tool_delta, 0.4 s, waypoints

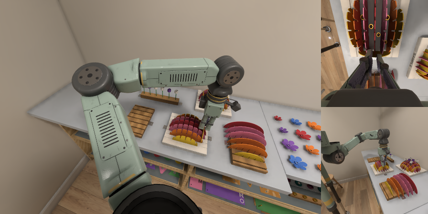R 189 423 330, 0 100 0, 30 0 95, 11. Base. Camera 515, 0 70 72, 100 0 0

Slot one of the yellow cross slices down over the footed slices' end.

R500500514500500501500 B500500500
